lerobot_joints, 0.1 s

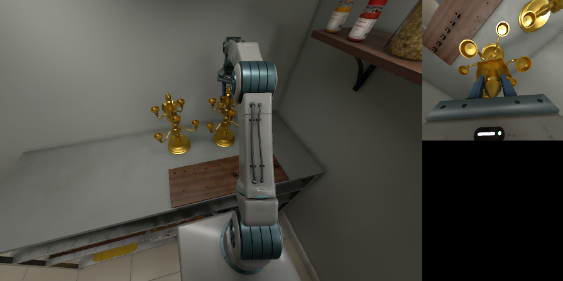R joints 12 40 0 61 0 80 29, 671 -127 339, 0 0 -100, 65 76 0, 37. Torso joints 605. Base. Camera 0 131 784, 65 -16 -75, -24 -97 0
{"j1.pos": 12.0, "j2.pos": 40.2, "j3.pos": 0.4, "j4.pos": 60.6, "j5.pos": 0.0, "j6.pos": 79.5, "j7.pos": 28.9, "grip.pos": 33, "t1.pos": 604.9, "forward.pos": 0.0, "left.pos": 0.0, "turn_left.pos": 0.0}

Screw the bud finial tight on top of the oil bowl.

{"j1.pos": 14.8, "j2.pos": 40.2, "j3.pos": 6.0, "j4.pos": 60.8, "j5.pos": -3.9, "j6.pos": 79.6, "j7.pos": 2.6, "grip.pos": 33, "t1.pos": 604.9, "forward.pos": 0.0, "left.pos": 0.0, "turn_left.pos": 0.0}
